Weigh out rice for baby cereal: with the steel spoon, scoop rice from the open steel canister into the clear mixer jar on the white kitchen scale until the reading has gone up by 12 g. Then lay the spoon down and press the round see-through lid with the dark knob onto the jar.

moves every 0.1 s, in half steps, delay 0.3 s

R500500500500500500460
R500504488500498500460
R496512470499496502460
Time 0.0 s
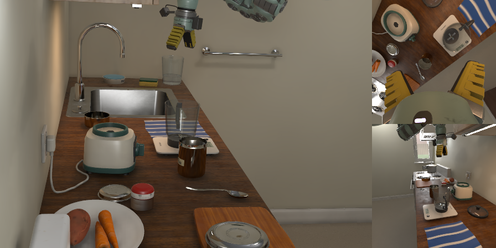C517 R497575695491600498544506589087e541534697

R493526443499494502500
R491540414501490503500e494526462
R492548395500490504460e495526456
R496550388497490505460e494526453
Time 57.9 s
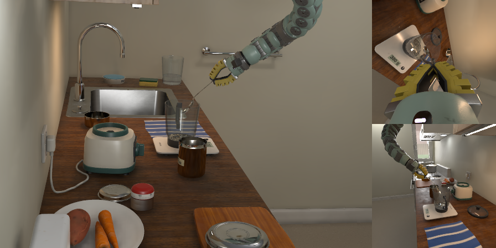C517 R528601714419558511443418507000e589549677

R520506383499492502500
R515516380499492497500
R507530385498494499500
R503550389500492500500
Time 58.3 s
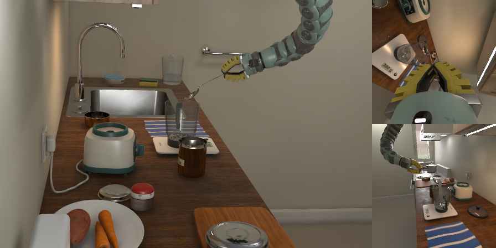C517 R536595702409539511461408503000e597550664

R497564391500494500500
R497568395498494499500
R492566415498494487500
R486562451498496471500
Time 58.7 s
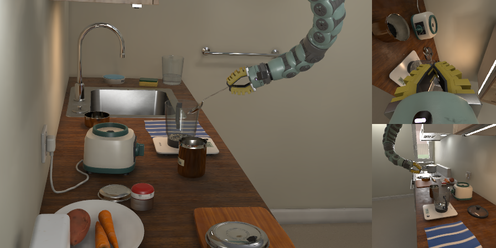C517 R538601677408539507461408502000e600551647

R482558479498496458500
R482548495500498452500
R486532501500500459500
R490516501501502470500e500496521
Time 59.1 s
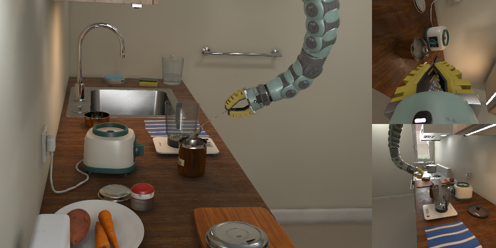C517 R536616660412548504452412501000e594555639

R493508501501500478500e497496514
R488502500501500482500e489498503
R489502499500500484500e476500486
R489510496498502478500e455500466
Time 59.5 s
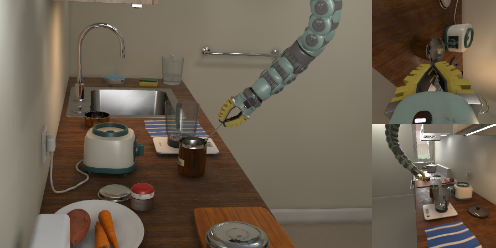C517 R532624659429571503429429501000e592555642

R484516496500502472500
R482518499499500469500
R487516499499498477500
R489516499
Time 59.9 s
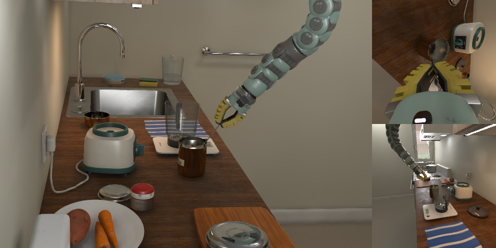C517 R529625658440580503420440502000e587555639

R493514492500498504500
R496510491500500516500
R499508493500500521500
R501508498501500519500e533510532
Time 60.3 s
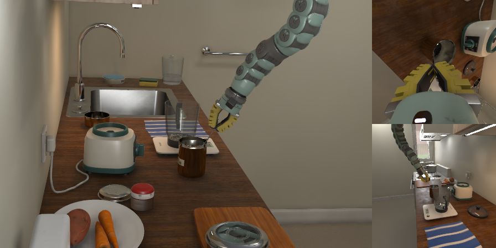C517 R526628658454589503411454502000e575555635

R500508504503500515500
R504514505499500511500e511510529
R500514504497500510500e492508509
R491506509499502513500e481508494
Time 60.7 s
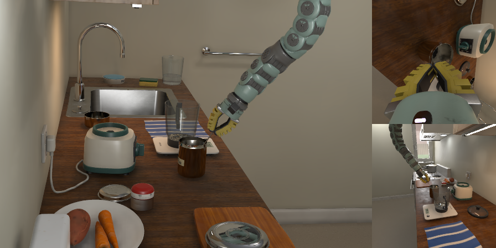C517 R525630656442582503418442501000e581557640

R485502515502502513500
R487500515501500510500
R490496513
R492492507501500503500
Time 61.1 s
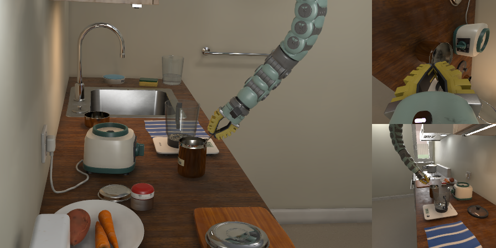C517 R525632658435576503424435502000e580559643

R495488502501500507500
R498484499499500513500
R505482498500500521500
R514484496500500525500
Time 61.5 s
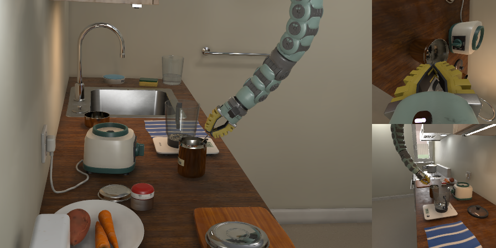C517 R523632660432573504427432502000e578560644

R523482497501498531500
R526480499500498532500
R527478501501500531500
R526476499500500528500
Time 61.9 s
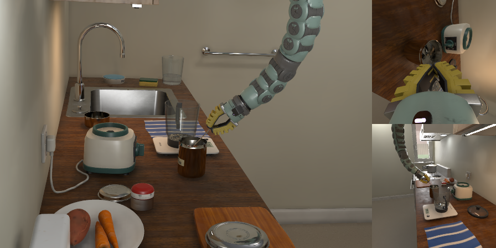C517 R524628660423563504437423502000e580560642

R524472498501500523500
R522470501500500521500
R524470498499500518500
R527468501500500516500
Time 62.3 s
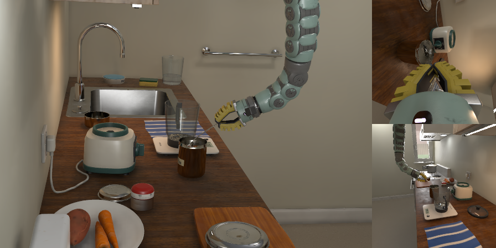C517 R530624660411545504455411501000e583561645

R525460500501500519500
R523454499500500521500
R523452499500500521500
R519454506501500519500
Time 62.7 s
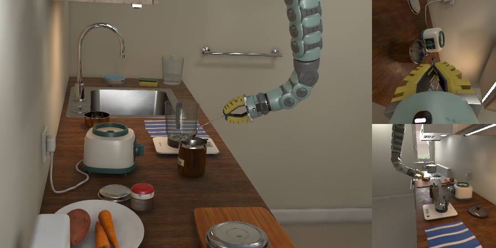C517 R536617660406533505467406501000e588560646

R517466528500502512500e524492511
R508476551
R504484571500502500500
R500488585499504497500
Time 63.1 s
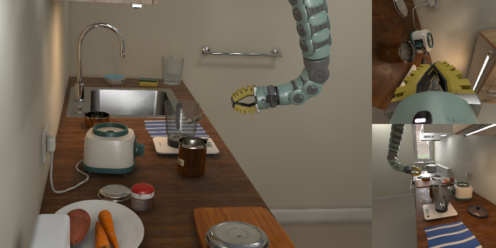C517 R541607661402520505480402500000e593558644

R498490589498504495500
R497492590499504493500
R496492589501504494500
R493494586500504491500
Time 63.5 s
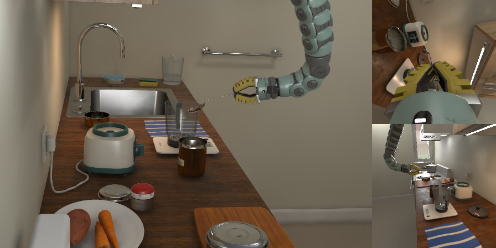C517 R542603674402519506481402501000e595557652

R489492585499506490500
R486494586500506488500
R485494583500506488500
R481496574499504486500
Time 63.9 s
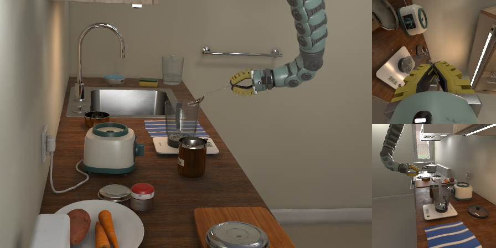C517 R541601693403524509476403501000e594555664

R476504544498502476500
R466508520497502469500
R459514507496502461500
R449520506495500456500
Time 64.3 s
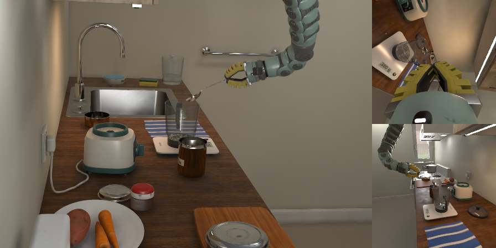C517 R538600711406533512467406503000e590553675

R441522508495500451500
R447516509495500451500e458468550
R454504509498500458500
R475502504499502474500
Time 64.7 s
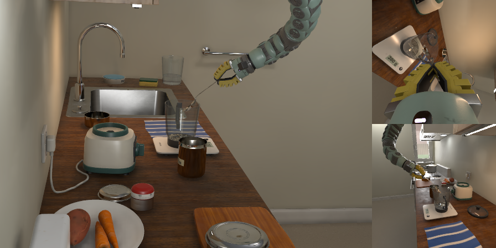C517 R528603714419558510443418506000e587550678

hold
R503502499
hold
R500500500500500500500
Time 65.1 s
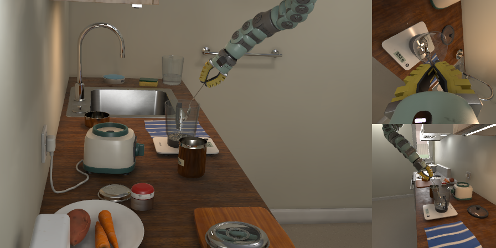C517 R518605715439579509421439508000e579544687

hold
R491504500499500490500
R471512502495498472500
R459516507495500463500
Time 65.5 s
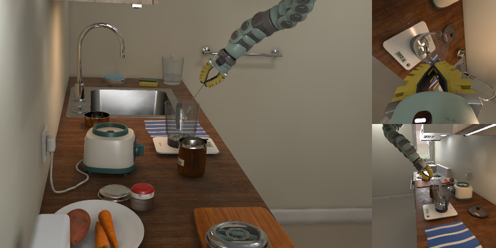C517 R519606715440579509421439509000e579544687

R467512509499502469500
R482508504499500481500
R493504501500500491500
hold
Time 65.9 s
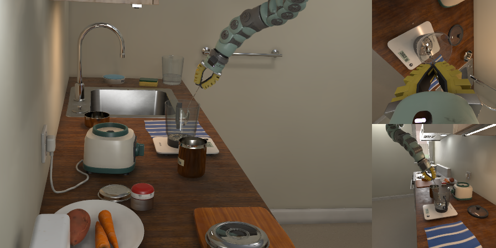C517 R514608715453588507412453509000e569542691

hold
hold
R509494500501500507500
R520490497501500519500
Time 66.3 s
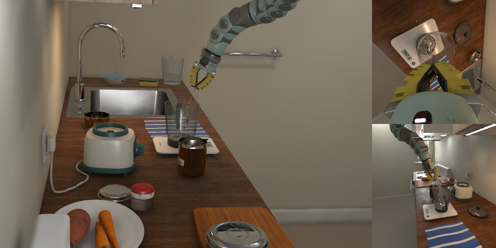C517 R511609715461592507408461510000e562541691

R535486495502500533500
R546484491502500545500
R551484492505500549500
R547486494506502547500
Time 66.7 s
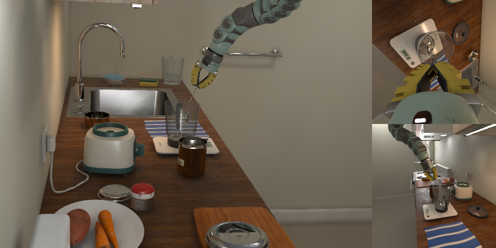C517 R513608715456590507411456510000e567541691

R546476491505502549500
R551456492506500554500
R549450477507498552500
R539460451506496538500e541506447
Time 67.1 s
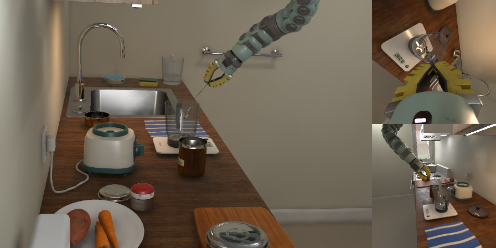C517 R523605714430570509430429508000e584547682

R531478416503494523500
R526494388501492507500
R517512376499492502500
R507532378498492499500
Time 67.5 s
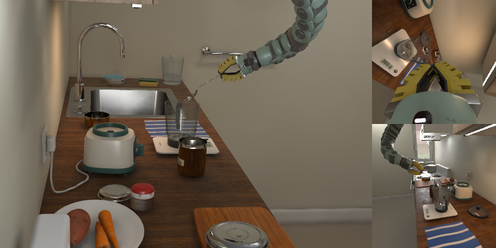C517 R534595709410542512458409504000e594550670

R505552386498494499500
R501562388498494499500
R498564398500494496500
R493562418500494488500
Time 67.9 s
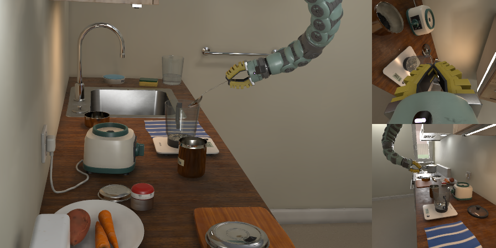C517 R538598685408539508461408502000e600550652

R488564448499494477500
R481564480497496464500
R481550501498498458500
R487530507499500461500
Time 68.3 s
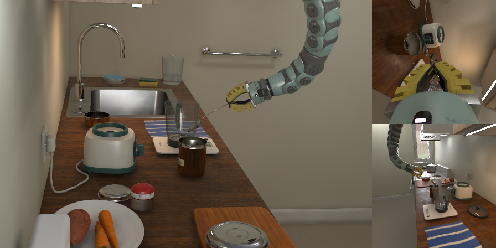C517 R537611664410542505458409501000e595555640

R492516507501502466500e499492513
R490508506501500470500e493494512
R486506504500500475500e484498507
R485506503500500479500e472500493
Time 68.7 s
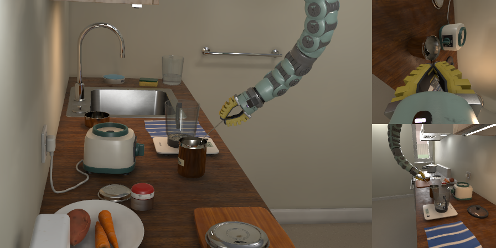C517 R533622661424565503435424502000e592556642

R487510499499502477500e457502478
R486516501500500472500e438502472
R482522504500500468500e418504475
R484522505499500474500
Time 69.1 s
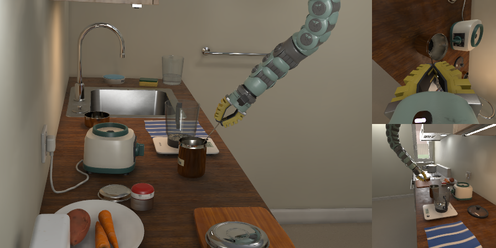C517 R530624662438578503422438501000e588555642

R492516507499500497500
R498510508500498516500
R500508509501498523500e533512530
R499510506502500524500e525510525
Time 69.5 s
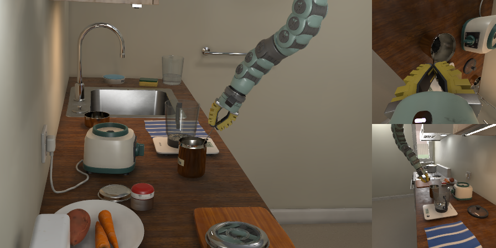C517 R526628663455589503411455502000e574556638

R500512500502502522500e513510519
R498514495501502519500e501510507
R491510488500500516500
R485504487500500512500
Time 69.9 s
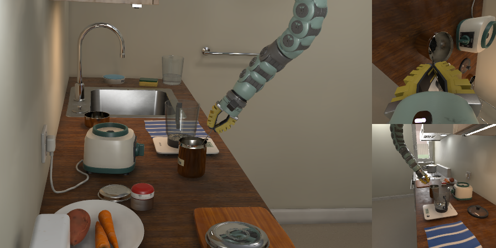C517 R525630664442581503419442501000e579558644

R485500487
R489496491501500503500
R491492495502500505500
R495486497500500509500
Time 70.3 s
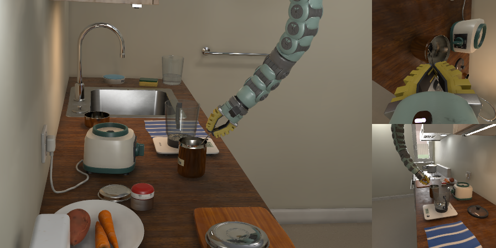C517 R524632662433574504426433502000e578560644

R500484500498500515500
R505482498500500521500
R516482495499498530500
R527480497500498537500
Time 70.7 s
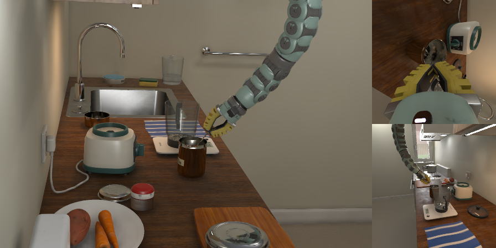C517 R522631660430571504429430502000e577560642

R532478500501500535500
R530474501501502531500
R528470500499500527500
R527468501501500523500
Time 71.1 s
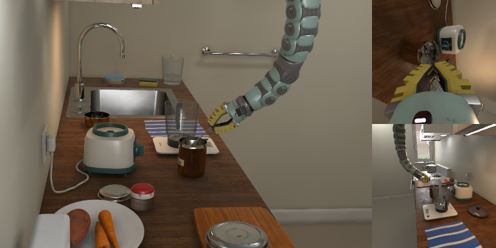C517 R526627660417556503444417501000e580560642

R526468499500500521500
R530466496499500518500
R530458501501500519500e535490499
R528450500500500521500
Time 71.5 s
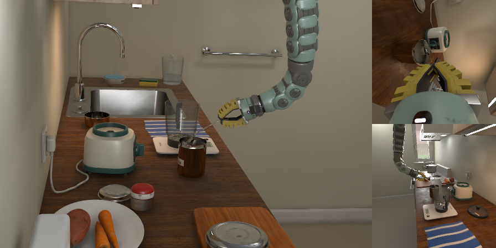C517 R532621661408539505461408501000e584561646

R527450501500498521500
R521452507500500521500
R517466535499502513500
R508476564500502504500
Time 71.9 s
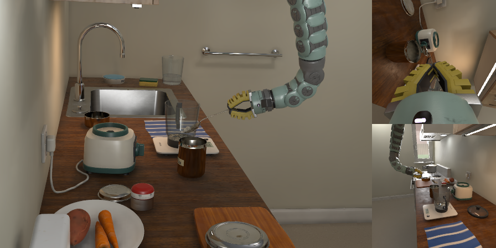C517 R539612660404526505474404500000e591559645

R502486586499502497500
R501490592498504495500
R498490598499506493500
R496490597499504493500
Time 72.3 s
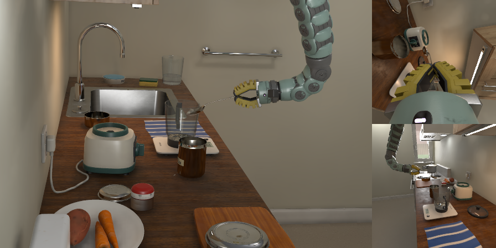C517 R542604668402517505483402500000e595557648

R491492594499504493500
R487492596500506491500
R487494593500506488500
R484494590499506486500
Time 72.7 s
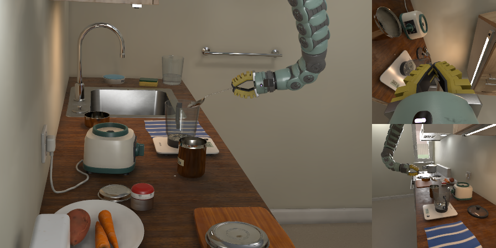C517 R542602687403522507478402502000e594556660

R474500566498504478500
R466506540497502469500
R455514523496502459500
R445520513495502451500
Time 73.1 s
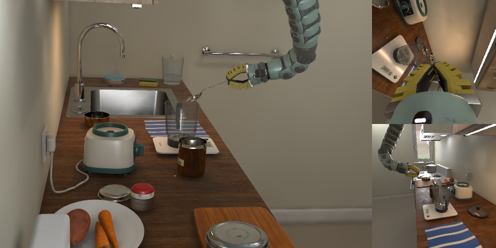C517 R539600708405530511470405503000e590554673

R441520508496502450500e469478526
R443514507496500450500e461472540
R450512507495500451500e450468552
R448514507495500451500
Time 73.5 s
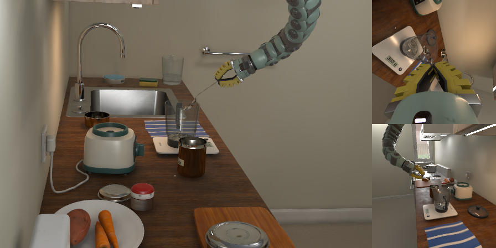C517 R529603714418556510444417506000e587551677

R448516507496500454500
R461514508497502464500
R481510505499502474500
R491506500
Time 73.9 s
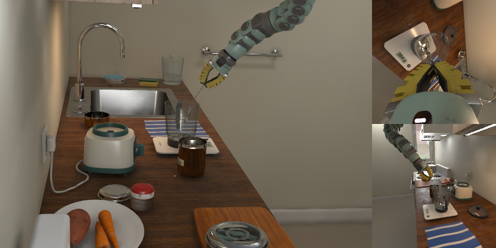C517 R517607715444582507418443508000e576544687

hold
hold
hold
hold
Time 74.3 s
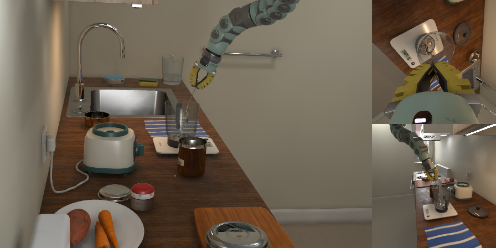C517 R511609716461592507409460510000e563542691

hold
hold
hold
R509494500501500507500
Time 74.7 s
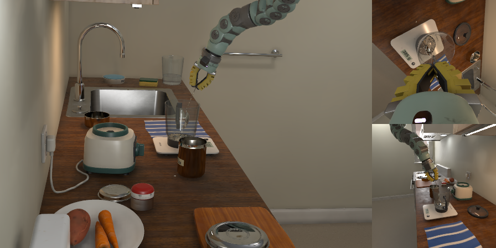C517 R511609716461592507409460510000e563542690

R520488497502500517500
R538486494502500533500
R549484491503500548500
R557482493506502551500
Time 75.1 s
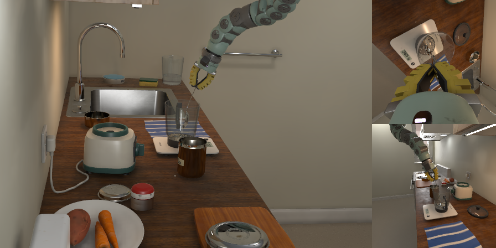C517 R512608716459591507410458510000e564542690

R550478493506502551500
R548468492505502553500
R548452492506500558500
R545450473508498551500
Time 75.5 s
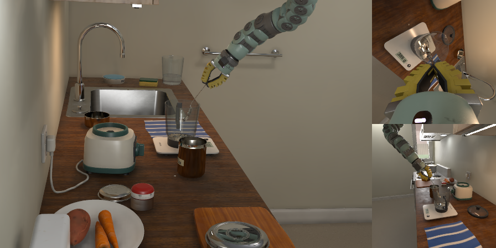C517 R522605714435575509425434509000e582546683

R537468434506496531500
R527490394501492514500
R521502372500492504500
R514520368498492499500
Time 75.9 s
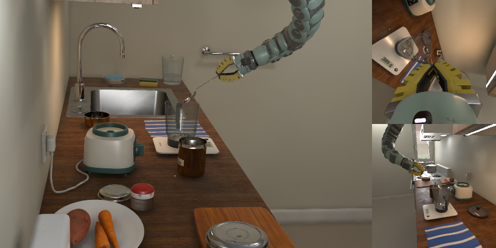C517 R533596712411545512456411505000e591551672

R507546373498492499500
R499562383
R498570384500494500500
R496570401499494490500e482518462
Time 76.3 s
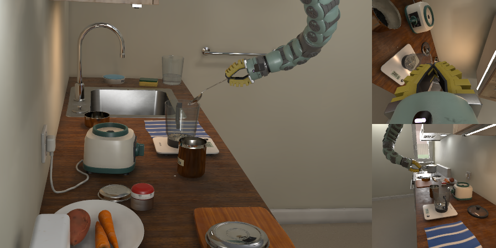C517 R538597687409540509460408503000e598550651

R489568439499494474500
R485562473497496460500
R482552495499498453500
R483538502499500456500e490496510
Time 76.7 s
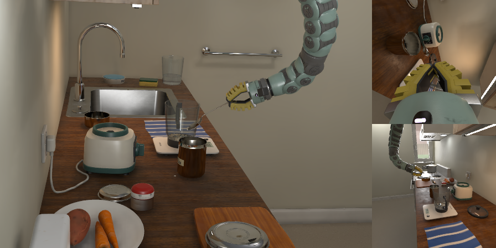C517 R537611664409541506459409502000e594555639

R488522505502500464500e493496512
R488508505501500473500e496496511
R488504500499500477500e486498504
R485506498499502477500e468498487
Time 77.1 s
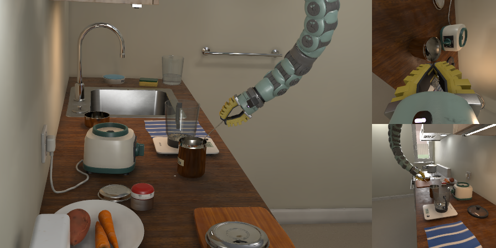C517 R533623660425566503434425502000e591555640

R486514497499502474500e446500474
R483518502500500472500
R485518503500500472500
R489516503499500486500
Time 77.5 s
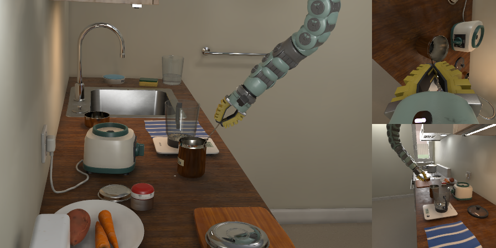C517 R530624660439579503421439502000e587555640

R492516498499498502500
R497516498501498514500
R496512500502500522500
R498510503500500521500e529512535
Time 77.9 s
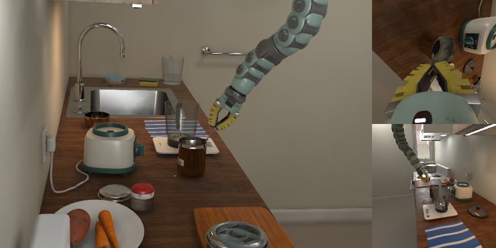C517 R526628661453588503412453503000e574555636

R495508504500500516500e514508524
R497510501501500514500e505508516
R492510498499500513500e493508508
R489506499499502513500e487508502
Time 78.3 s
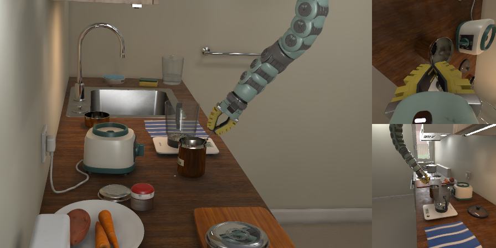C517 R525631660442581503419442502000e580558643

R485500503501502510500e490504501
R492496502502500505500
R493488501501500507500
R498482499499500513500
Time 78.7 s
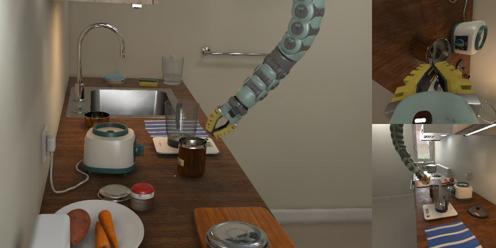C517 R523632660433575503425433502000e579560645

R506480497499498522500
R516482495499498530500
R529482498501500531500
R534484501501500526500
